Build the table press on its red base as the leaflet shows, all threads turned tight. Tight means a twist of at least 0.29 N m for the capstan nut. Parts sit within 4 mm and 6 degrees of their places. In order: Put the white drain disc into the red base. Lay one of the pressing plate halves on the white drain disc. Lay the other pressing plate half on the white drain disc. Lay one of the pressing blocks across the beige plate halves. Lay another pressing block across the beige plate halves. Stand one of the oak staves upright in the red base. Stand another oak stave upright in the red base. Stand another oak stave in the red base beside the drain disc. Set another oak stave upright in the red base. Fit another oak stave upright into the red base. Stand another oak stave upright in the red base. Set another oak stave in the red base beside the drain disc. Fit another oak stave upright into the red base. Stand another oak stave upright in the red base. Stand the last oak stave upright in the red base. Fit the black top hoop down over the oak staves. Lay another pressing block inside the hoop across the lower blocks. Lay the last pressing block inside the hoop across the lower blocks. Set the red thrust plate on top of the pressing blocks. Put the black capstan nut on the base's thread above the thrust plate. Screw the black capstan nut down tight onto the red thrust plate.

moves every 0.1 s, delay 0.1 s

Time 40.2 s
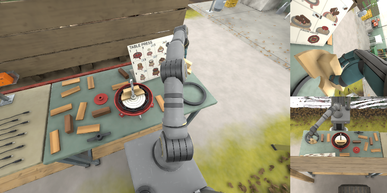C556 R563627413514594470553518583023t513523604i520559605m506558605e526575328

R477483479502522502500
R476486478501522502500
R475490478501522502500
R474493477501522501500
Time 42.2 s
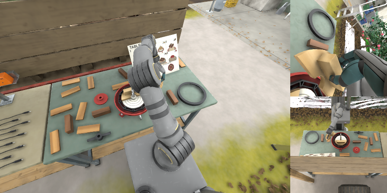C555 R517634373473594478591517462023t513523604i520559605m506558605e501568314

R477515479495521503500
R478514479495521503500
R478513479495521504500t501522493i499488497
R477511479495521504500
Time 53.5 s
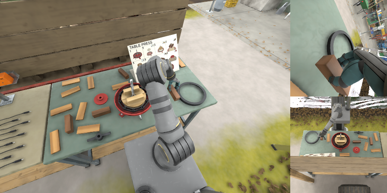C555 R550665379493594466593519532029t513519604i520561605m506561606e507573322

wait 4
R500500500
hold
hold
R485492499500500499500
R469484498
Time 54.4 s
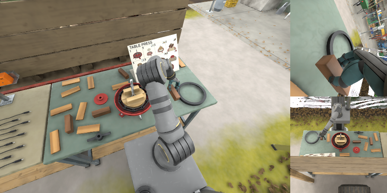C555 R550664379493594466593519532029t513519604i520561605m506561606e507572322

R454477496500500498500
R447474495499500498500
R444472495499499497500
R443471496
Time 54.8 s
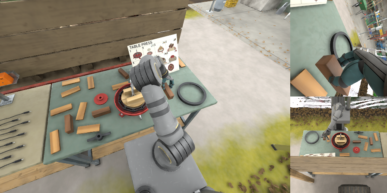C555 R536658378495594466593517532029t513519604i520561605m506561606e501569316

R443472495499499498500
R443472495499500498500
R443472495499500497500
R443472496
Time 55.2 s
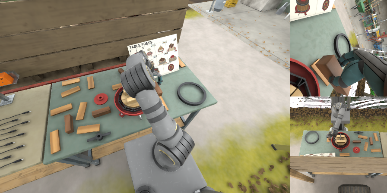C555 R514647376498594465593514533029t513519604i520561605m506561606e495567309

R445475496500499498500
R450481496500499498500t503525492i498486496m499486494
R462495496
R475509497499500499500
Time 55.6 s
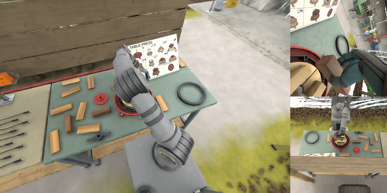C555 R494638374501594465593511534029t513519604i520561605m506561606e491569306

R487517498
R494518498
R498512499
hold
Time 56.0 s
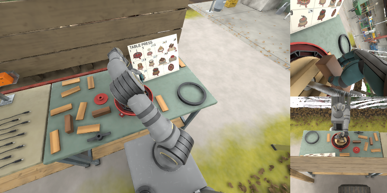C555 R487642373502594465594510534028t514519604i520560605m506560605e487572307

hold
hold
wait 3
R502498500
hold
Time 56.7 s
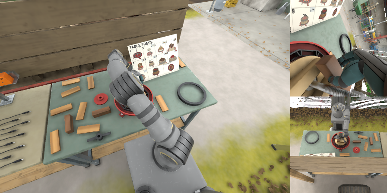C555 R487644373502594465593511534028t514519604i520560605m506560605e487573307

hold
hold
R500503500500499501500
R499506500499498502500
R499508500499497502500
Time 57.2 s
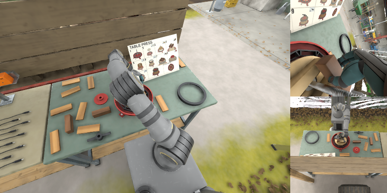C555 R487644373502594465593511534028t514519604i520560605m506560605e487573307

R500508500
R500507500500499501500
R500506500
hold
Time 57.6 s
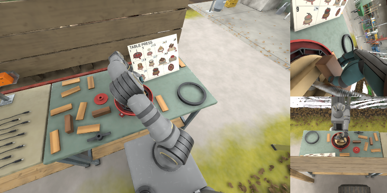C555 R487647373501593464592513537028t514519604i520560605m506560605e487573307

hold
hold
Rt501520495i499490498m499490497
Rt500507499i500496499m500496499
Rt500499500i500501500m500501500
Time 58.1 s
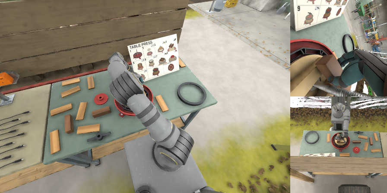C555 R486648373501593464592513537029t514519604i520560605m506560605e487573308

Rt500499500i500502500m500501500
Rt500499500i500502500m500502500
Rt500498500i500502500m500502500
Rt500494500i500505500m500505500
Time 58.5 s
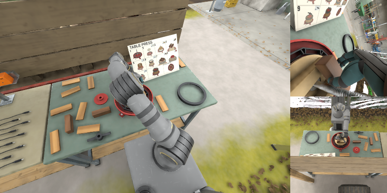C555 R486648373501593464592513537033t513516605i520562605m506562606e487573308

Rt500495500
Ri500503500
Rt499499500
R501499501m499500500
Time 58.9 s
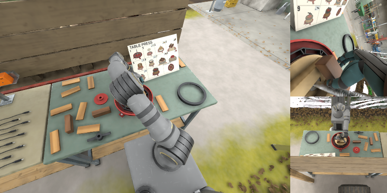C555 R486648373501593464592513537043t513511605i520567605m506567606e487573308

R500491503t499501500
R498482505
R497477508
R497477509
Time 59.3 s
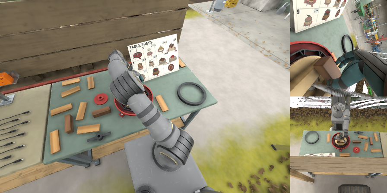C555 R486644374501593464592513537042t512512605i520567605m505567606e487573308

R499484507
hold
R500498501
hold
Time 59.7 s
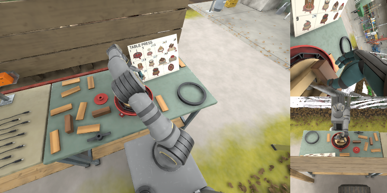C555 R485639376501593464592513537042t512512605i520567605m505567606e488573309

hold
R489496504500494500500t500498500i500502500m500502500
R476491508500488501500
R462490511500482501500
R456492511500479501500
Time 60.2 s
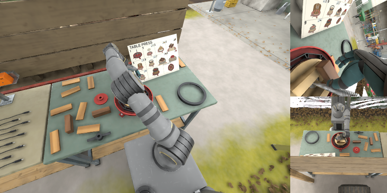C555 R480637378504593464588514545045t512511605i520568605m505568606e487574309

R452498509500477501500
R451503506500477501500
R452511502500477502500
R454516498500477502500
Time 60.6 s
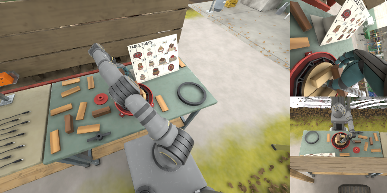C555 R462637380513593467572514568045t512510605i520569605m505569606e484582311

R456522493500477502500
R459525489500477501500
R462528485500477501500
R465530482499478501500
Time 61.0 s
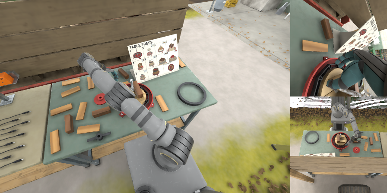C555 R446645378521593471549515586045t512510605i520569605m505569606e479588310

R468531477499478502500
R470530474499477502500
R473528470499477502500
R475527467499477501500
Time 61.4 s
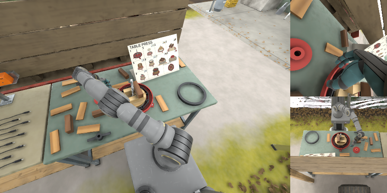C555 R434656369527593477522517596045t512510605i520569605m505569606e475588303

R477525463499477501500
R479521460499477501500
R482517457499478501500
R484513457499478501500
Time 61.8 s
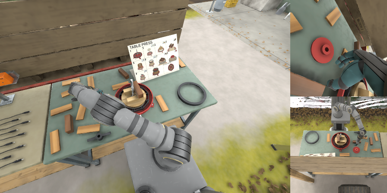C555 R426666355532593485493518598045t512510605i520569605m505569606e472584294

R488508461499481501500
R491504469499485501500
R495501481500491500500
hold
